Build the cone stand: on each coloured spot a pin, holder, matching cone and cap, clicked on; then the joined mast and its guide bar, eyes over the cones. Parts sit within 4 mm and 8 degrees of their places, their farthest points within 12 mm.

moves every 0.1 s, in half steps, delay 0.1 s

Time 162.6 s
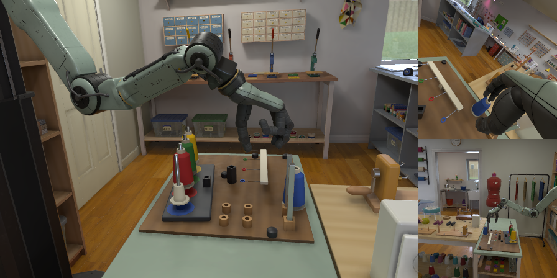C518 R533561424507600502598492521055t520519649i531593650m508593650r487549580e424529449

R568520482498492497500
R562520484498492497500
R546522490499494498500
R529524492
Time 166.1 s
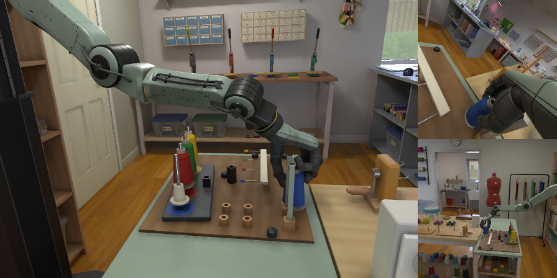C518 R550582421508600503595491528038t519526649i531582650m508584650r487549578e442511442

Rr500500497
Rr500500497
Rr500500497
R500492500
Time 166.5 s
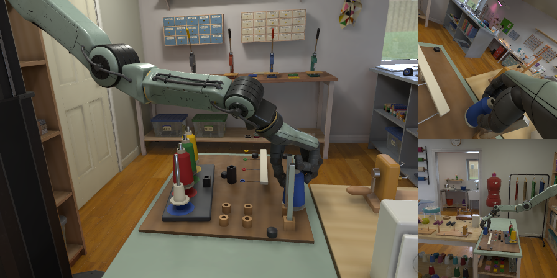C518 R550582421509600503595491528037t520527649i531582650m508584650r487549574e442511442

R500476500i499495499r500501497
R500450500
R500424500t501509498r500501497
R500406500t501510498m500495499r500501498
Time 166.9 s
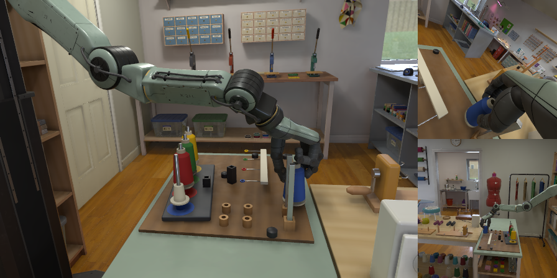C518 R551577421509600503595491528037t520526649i531582650m508584650r487550570e441513442

R500398500t502511498i499494499m500495498
R498396501t502512498m500494498r500502499
R498394501
R487396499
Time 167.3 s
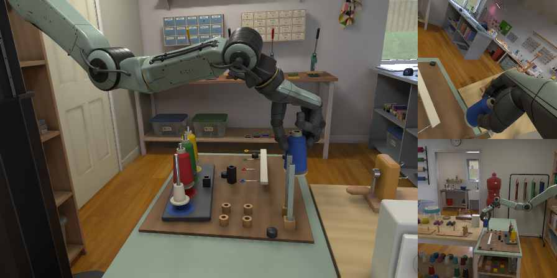C518 R550556421509600502596491528037t520526649i531582650m508583650r487551568e441513442

R470400499
R446418499
R422444496501502502500
R406470494501504502500
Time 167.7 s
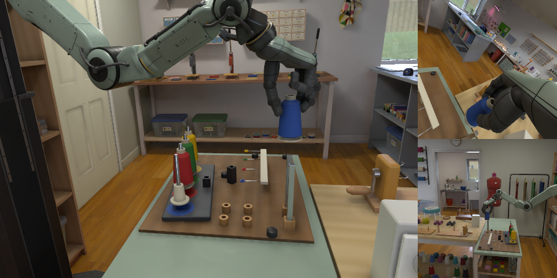C518 R544535420509600502595491528037t520526649i531582650m508583650r487552568e440513441

R397492495
R395506495501502502500
R395512495501504502500
R395514495
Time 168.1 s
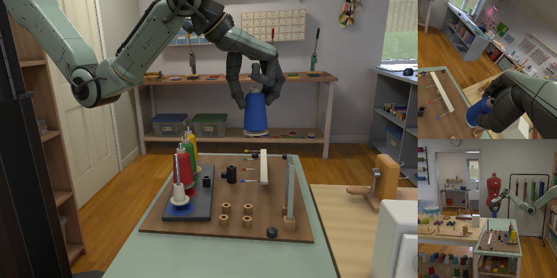C518 R522532419510600502596490526037t520526649i531582650m508583650r487552568e427525442

R396514494501502504500
R397514495501504504500
R397514495
R402514495501502502500
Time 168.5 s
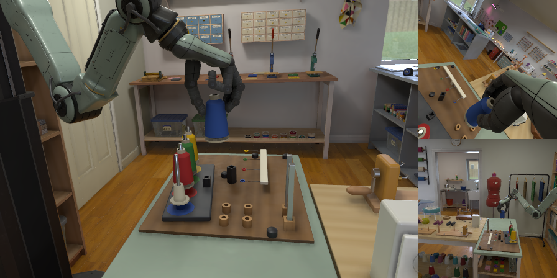C518 R500534417509600501597491523037t520526649i531582650m508583650r487552568e412534444

R412512495501502502500t500512498
R432514496
R457520498
R480520499
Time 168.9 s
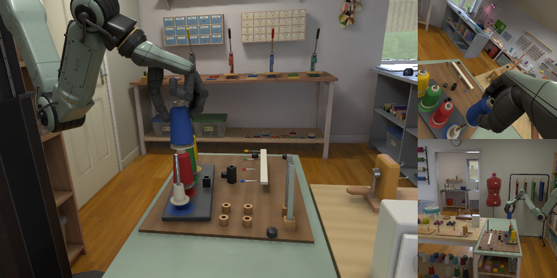C518 R481537416510600501597490521037t520526649i531582650m508583650r487552568e400540447

R494514499501502502500
R500506500
hold
hold
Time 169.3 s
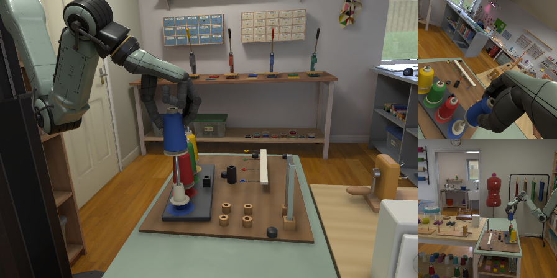C518 R478540416509600502598491520037t520526649i531582650m508583650r487552568e397541449

hold
hold
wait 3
R498514501
R498532501
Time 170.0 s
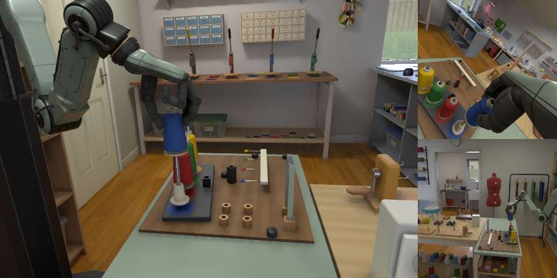C518 R478541416509600502598491520037t520526649i531582650m508583650r487552568e397541449

R498552501
R497568499
R497578499
R498578501
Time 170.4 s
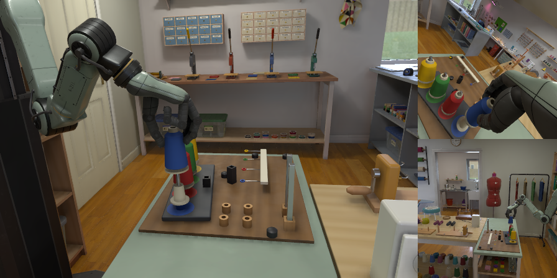C518 R478554416508600502598491520037t520526649i531582650m508583650r487552568e393544454

R500568500
R500554500
R501540502
R501530502
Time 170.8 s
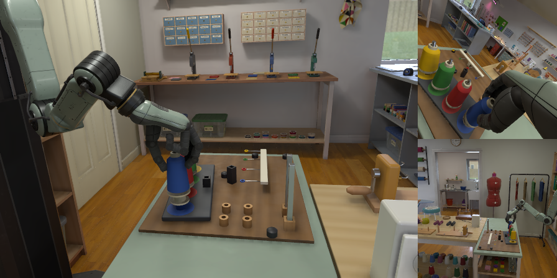C518 R478568416508600502598491520037t520526649i531582650m508583650r487552568e388546458

R501520502
R500510500
R500504500
hold
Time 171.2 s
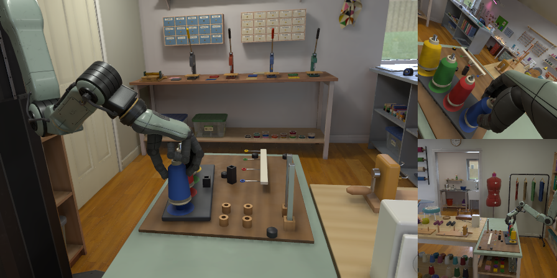C518 R478572416509600502598491520037t520526649i531582650m508583650r487552568e386546460

hold
Rt501510498i499496499m500496499
R500500500t500503500i500498500m500499500
Rt500499500i500501500m500501500
hold
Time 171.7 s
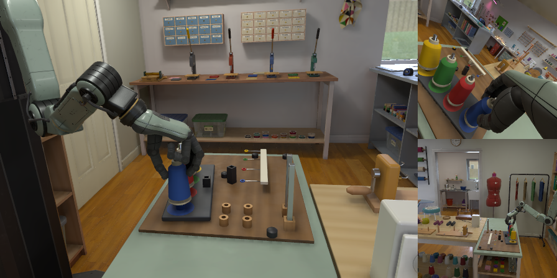C518 R478572416509600502598491520038t520526649i531582650m508584650r487552568e386546460

Rt500499500i500501500m500501500
Rt500499500i500501500m500501500
Rt500497500i500503500m500503500
Rt500494500i500508500m500506500r500498503
Ri500509500m500507500r500497507
Rt500497500r500497508
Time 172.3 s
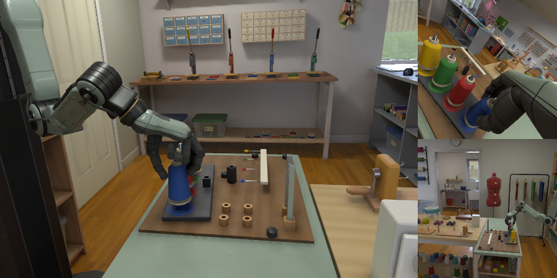C518 R478572416509600502598491520046t520522649i531587650m508588650r487552568e386546460

Rr500498507
Rr500499505
R500498500
R500484500r500500502
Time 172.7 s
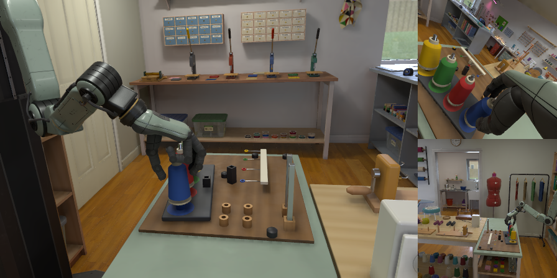C518 R478572416509600502598491520055t520519649i531593650m508593650r487548577e386546460

R500468500
R500448500
R500434500
R500438500
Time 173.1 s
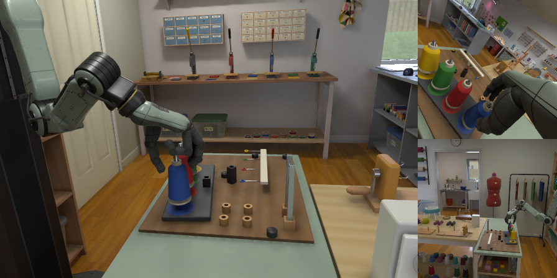C518 R478565416509600502598491520055t520519649i531593650m508593650r487548579e388546458

R501454502
R501470502
R500484500
R500494500
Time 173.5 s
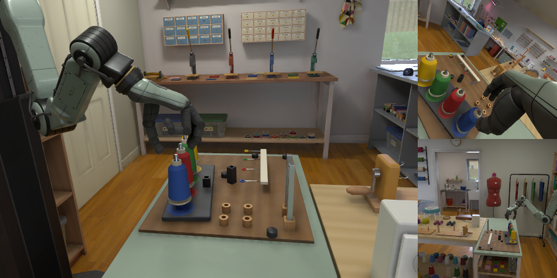C518 R478555416509600502598491520055t520519649i531593650m508593650r487548579e391544455

hold
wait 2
Rt500497500i499505501m499495498
Rt500487501i496515501m498479486
Rt500476500i494523500m498463463
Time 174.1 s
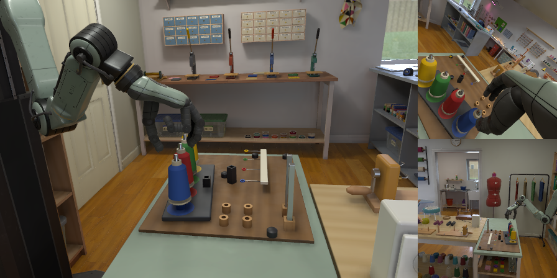C518 R478554416509600502598491520055t520519649i531594651m508592650r487548579e392544455

Rt500474499i491525498m500469452
Rt500480498i493515498m501482461
Ri495509498m501495476
hold
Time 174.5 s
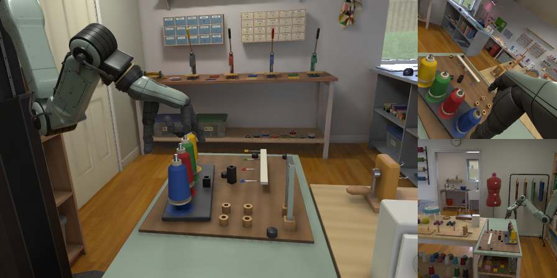C518 R478554416509600502598491520078t519491649i522622649m507554601r487548579e392544455

Rm500500494
R500496500t500501501i499498501
R501482502t500505501i499495501
R506468508498500501500t500509501i500492501
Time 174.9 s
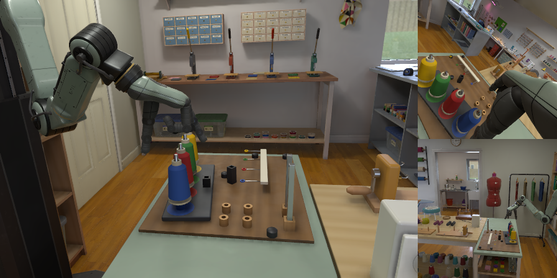C518 R478554416509600502598491520081t519487648i520623649m507553590r487548579e392544455

R523470533493500500500t500511501i500490500
R544482560490502500500t500509501i500490500
R556504578487504499500t500507500i500490500
R559524586486504497500t500504499i500490499
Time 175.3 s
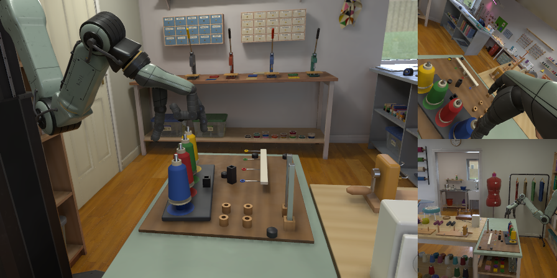C518 R483548423509600497598492520064t519498650i519611650m507553590r487548579e395544456

R559534586486502497500t500502498i500489493
R559536583486502497500t500505499i501489487
R561536585486504497500t500508500i502491484
R561536585485504496500t500509496i502491487
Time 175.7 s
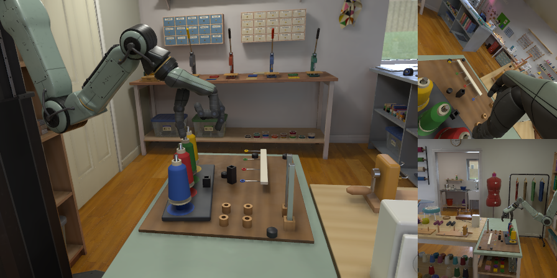C518 R496554441509599487598493518051t520504649i520596643m507553590r487548579e395545465

R561538585485502496500t501510489i502491493
R562538586486502497500t502511483i501495498
R561536585486502497500t502510484
R562536583486504497500t501510490i500497500
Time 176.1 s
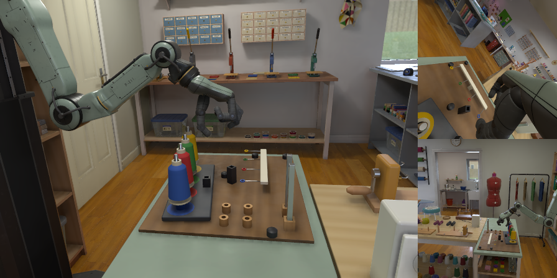C518 R509562460510596475598494516032t521518639i522585631m507553590r487548579e397545472

R561538585484504499500t500510496
R562536586484502499500t499499502i500497499m500500499
R562538586486502497500t500496500i500499500
R562538583486502497500t500498499
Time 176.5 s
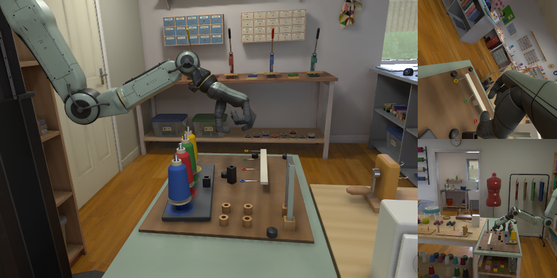C518 R522570478510593464599495514020t522528630i523583631m507553590r487548579e406542480

R559536579486502497500t501502498
R554532575489502498500t501504499m500500501
R545526562492502498500t500505500
R533520545492502498500t500502499i500497499m501500500
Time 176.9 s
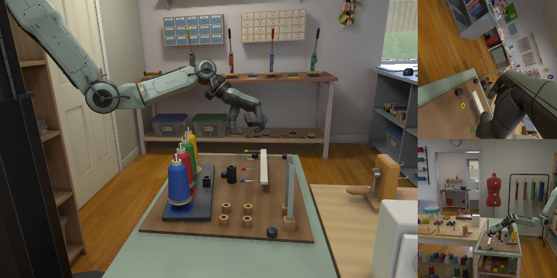C518 R534577495510588454599495513022t522527629i523582631m508553589r487548579e417536489

R521512527t500501500i500499500
R509506513
R502502503t500502500i500501500
Rm499500500
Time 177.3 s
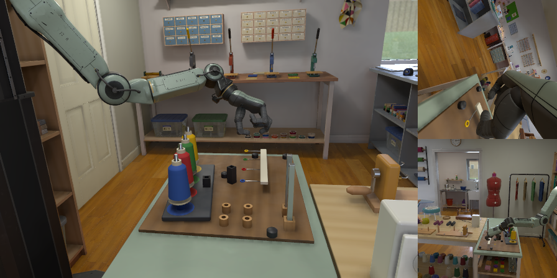C518 R539580502510586451599495512019t522529629i523581631m508553589r487548579e423532494

R502500499
hold
R500502500
R500510500e498510501
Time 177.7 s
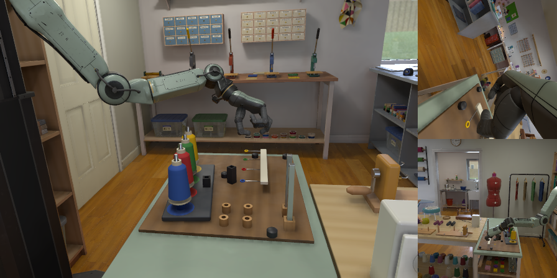C518 R539580502510587451599495512017t522531628i523582630m508553589r487548579e423532494

R500526500e500528500
R500540500e500542500
R500546500e498544501
R500546500e498542501
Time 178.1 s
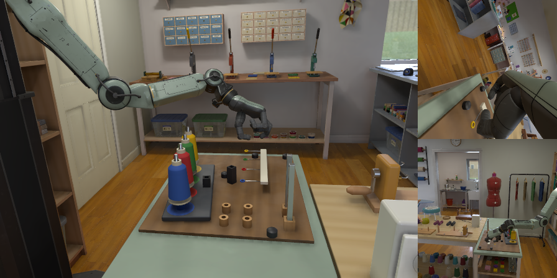C518 R539586502510587451599495512017t522531628i523582630m507553589r487548579e423537494

R500536500e500540500
R500520500e500528500
R500504500
hold
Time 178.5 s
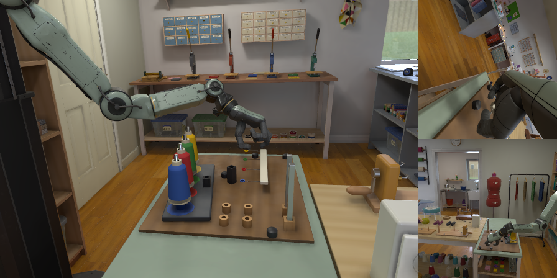C518 R539594502510587451599495512017t522531628i523582630m507553589r487548579e423546494

hold
hold
R500502500
R501514497
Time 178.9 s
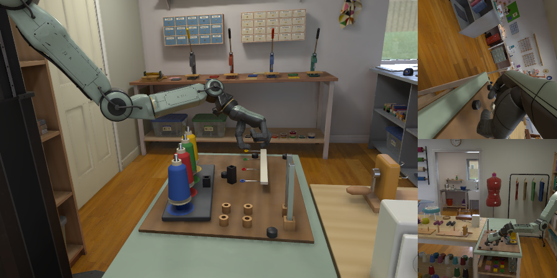C518 R539593502510587451599495512017t522531628i523582630m507553589r487548579e423546494

R501526497499500498500
R502534499
R500534500
R500524500
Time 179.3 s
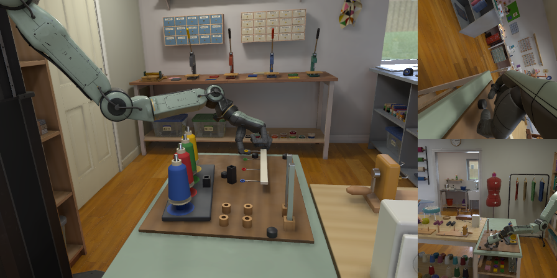C518 R540599502510586451599495512017t522531628i523582630m507553589r487548579e423546494

R500514500
hold
hold
hold
Rt501499501
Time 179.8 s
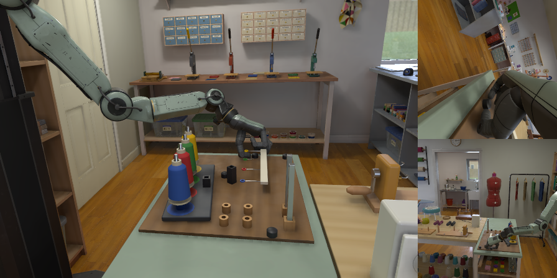C518 R540602502511586451599494512017t522531628i523582630m507553589r487548579e423545494

Rt501501501i500498500
Rt501504500i501495500
hold
Rt500504500i500495500
Ri500495500
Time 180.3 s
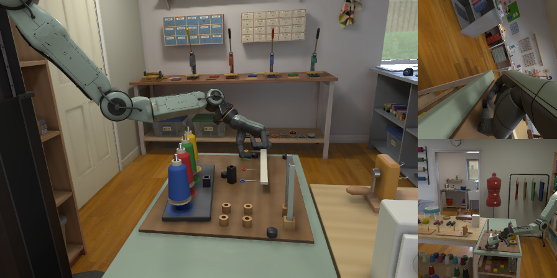C518 R540602502511586451599495512012t522534628i524577630m507553589r487548579e423545494

Ri500495500
Rt500498500i500499500
Rt501500500i501498499m500500499r500500499
Rt501502499m501500496r500500496
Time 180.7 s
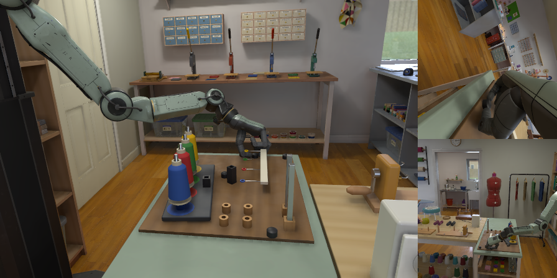C518 R540602502511586451599494512010t522534628i524575631m508552589r487548579e423545494

Rt501504499i501496499
Ri500496499m500500496r500500496
Rm500500496r500500497
Rm500500496r500500497
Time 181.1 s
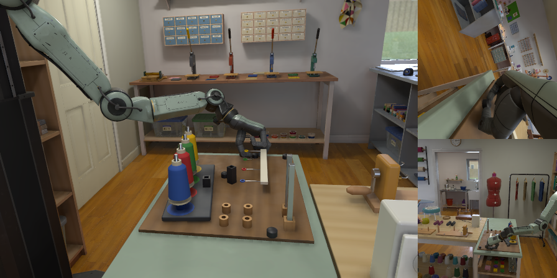C518 R540602502511586451599494512008t522536628i524574630m508553585r487548575e423545494

R499500498m500500496r500501497
R500484500
R500462500m500501497r500501498
R496434498t500501500i500497499m500501499r500501499
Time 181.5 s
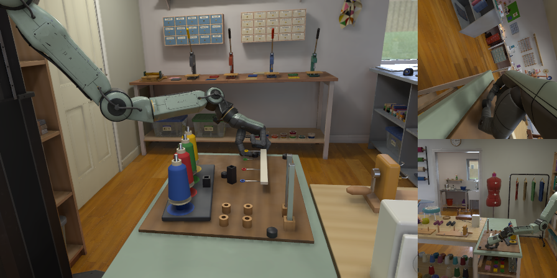C518 R540599502511586451599494512008t522536628i524574631m508553580r487549571e423546494

R488414494m500500501r500501500
R474404486498502501500r500500501
R456406479499506503500m500499502r500500502
R440420469501508502500t500502499
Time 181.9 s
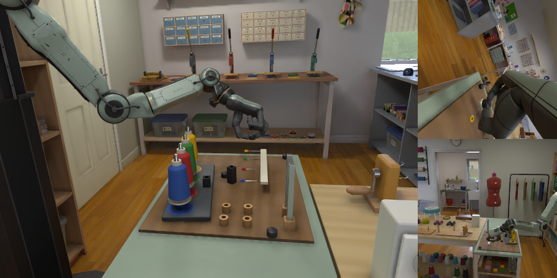C518 R535581500511586451599494511009t522536629i524574631m508553580r487550571e421547493

R425434462498508501500
R415450457498508501500i501496498m500501499r500500499
R409462453498510501500t500504498i501495498m500501498r500501498
R406468451499510503500
